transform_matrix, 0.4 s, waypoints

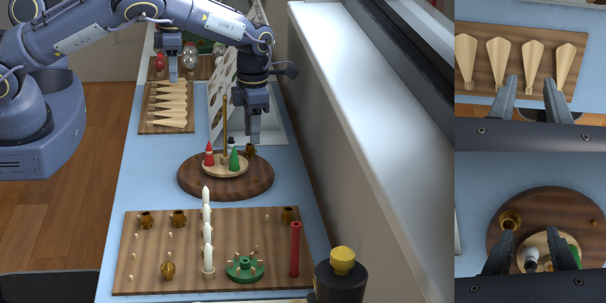R 572 -117 88, 0 0 -100, 16 -99 0, 38. L 394 186 124, 0 0 -100, 0 -100 0, 30. Base. Camera 443 -1518 743, 5 90 -44, 100 -6 -1
right matrix: 0.987 0.160 0.002 0.572 0.160 -0.987 -0.002 -0.117 0.002 0.003 -1.000 0.088; gripper: 0.038
left matrix: 1.000 0.000 -0.002 0.394 0.000 -1.000 0.000 0.186 -0.002 0.000 -1.000 0.124; gripper: 0.030
base: 0.000 0.000 0.000

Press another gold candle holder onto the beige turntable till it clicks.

right matrix: 1.000 0.000 0.002 0.560 0.000 -1.000 -0.002 -0.218 0.002 0.002 -1.000 0.126
left matrix: 1.000 0.000 -0.002 0.394 0.000 -1.000 0.001 0.185 -0.002 -0.001 -1.000 0.124
